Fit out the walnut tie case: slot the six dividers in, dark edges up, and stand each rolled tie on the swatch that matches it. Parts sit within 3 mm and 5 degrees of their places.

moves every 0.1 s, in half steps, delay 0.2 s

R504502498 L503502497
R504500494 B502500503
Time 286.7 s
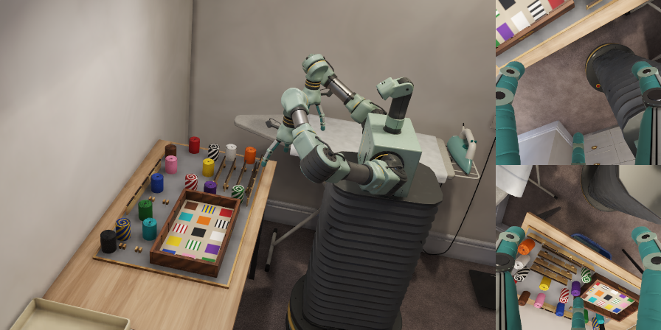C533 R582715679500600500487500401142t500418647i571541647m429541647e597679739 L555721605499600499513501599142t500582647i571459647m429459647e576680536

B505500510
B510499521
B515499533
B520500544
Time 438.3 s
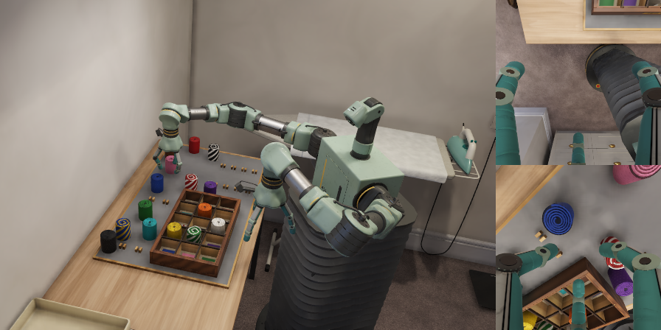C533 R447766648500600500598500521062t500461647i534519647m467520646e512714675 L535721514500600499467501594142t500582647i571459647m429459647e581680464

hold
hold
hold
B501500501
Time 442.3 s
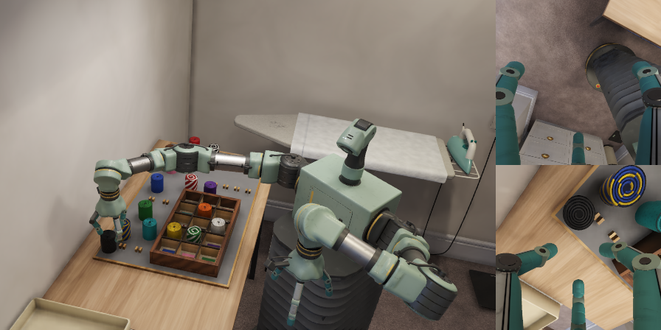C533 R413768546500600500600500504063t500461647i534519647m466520646e469716589 L554721449500600499432501573142t500582647i571459647m429459647e617680421

R475508540501564502500
R477510537501556502500
R485514529500544500500
R490514520500532500500
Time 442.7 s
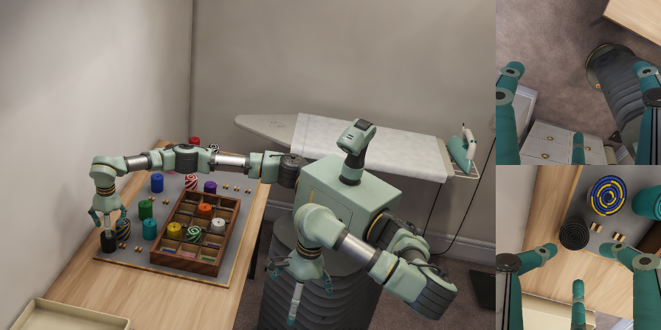C533 R408769553500600500594500466063t500461647i534519647m466520646e469716589 L554721449500600499432501573142t500582647i571459647m429459647e617680421

R496512511
R501506506501508502500
R503502503
hold
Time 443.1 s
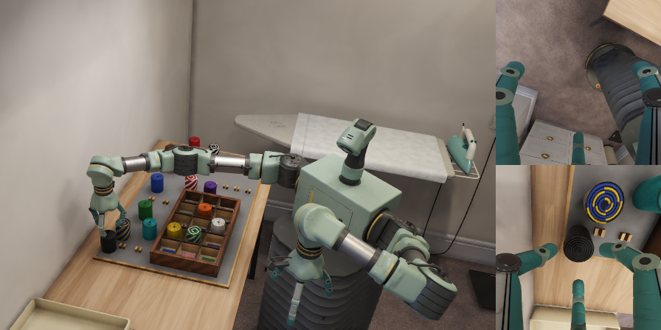C533 R405772556501600500586499450063t500461647i534519647m466520646e469718587 L554721449500600499432501573142t500582647i571459647m429459647e617680421

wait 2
R504502500
R506510499498500501500
R506522499
R507534501
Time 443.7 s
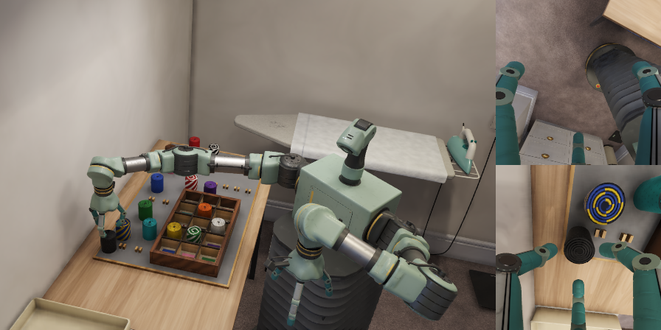C533 R405773556500600500586500449063t500461647i534519647m466520646e469718588 L554721449500600499432501573142t500582647i571459647m429459647e617680421

R504542500
R504544500
R504534500
R506524499
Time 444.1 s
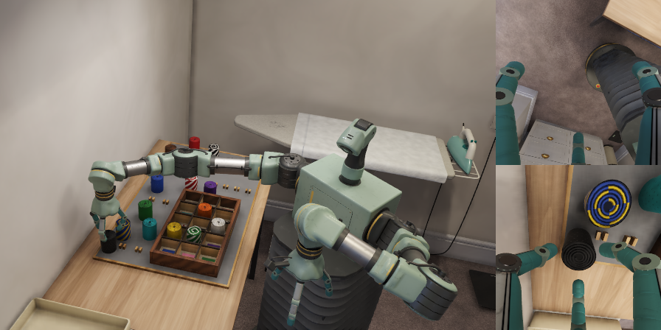C533 R405778556500600500586500449063t500461647i534519647m466520646e469722589 L554721449500600499432501573142t500582647i571459647m429459647e617680421

R504510500
hold
hold
hold
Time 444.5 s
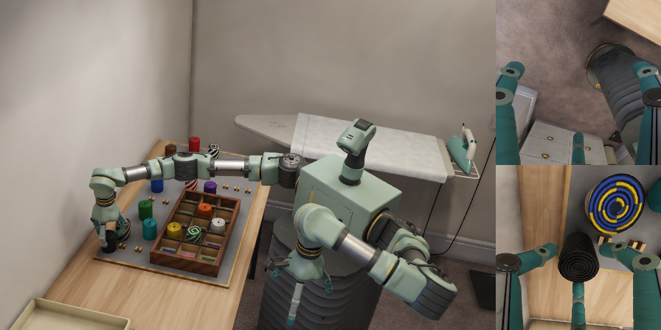C533 R405784556500600500586500449063t500461647i534519647m466520646e469725589 L554721449500600499432501573142t500582647i571459647m429459647e617680421

Rt500508500i492496500m507496500
Rt500512500i489494500m510494500
Rt500512500i489494500m510494500
Rt500505500i500500499
Rt500503498i494496497m504498498
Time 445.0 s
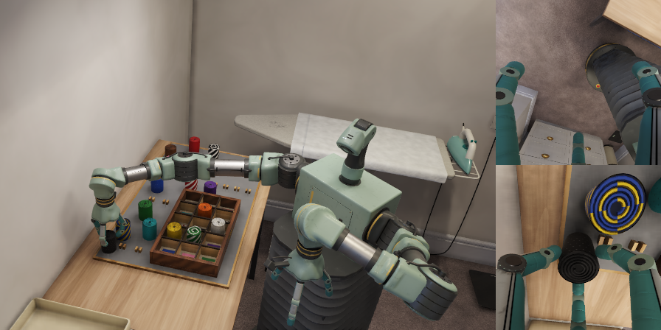C533 R405784556500600500586500449050t500468647i529517647m471517647e469725589 L554721449500600499432501573142t500582647i571459647m429459647e617680421

R504494500t500507497i489493495m509495496
R504486500t500510496i484491494m512492495
R504472500i486492495
R504452500m512493496
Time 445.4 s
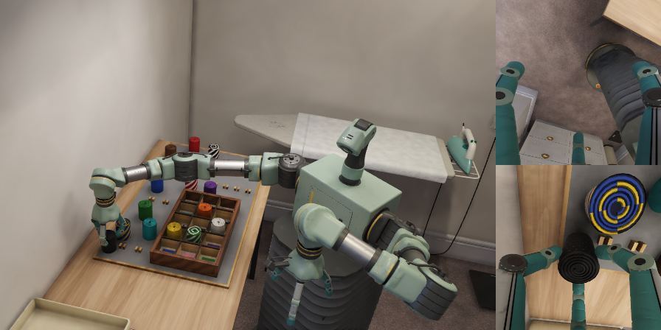C533 R405784556500600500586500449049t500468647i529516646m472516646e469725589 L554721449500600499432501573142t500582647i571459647m429459647e617680421

R504434500
R506416499
R507408501
R518408505502500499500
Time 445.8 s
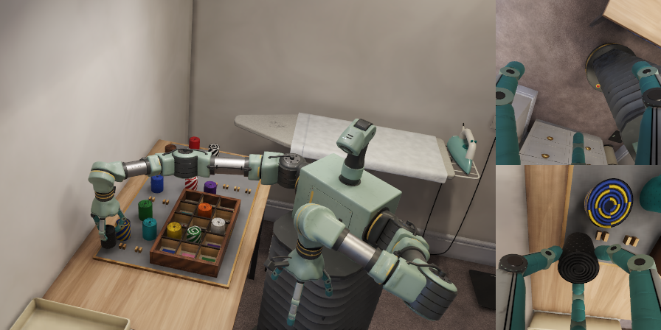C533 R405776556500600500586500449048t500468646i528516646m472516646e469721589 L554721449500600499432501573142t500582647i571459647m429459647e617680421

R529416511502498499500
R553434520502494499500
R576452527500490500500
R601472537500486500500e521514613
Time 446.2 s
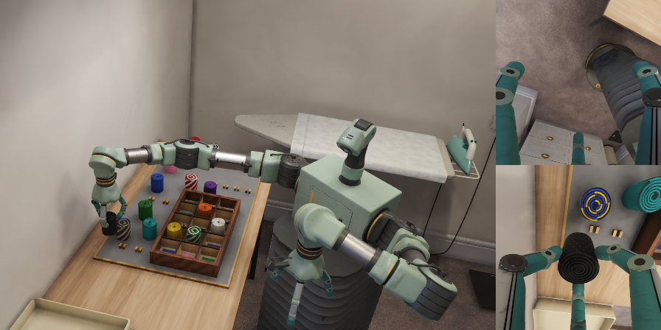C533 R408762557500600500586500450048t500468646i528516646m472516646e469713591 L554721448500600499432501573142t500582647i571459647m429459647e617680421

R619484542499484498500
R629492546499484498500
R634496548499482498500
R634496548499482498500
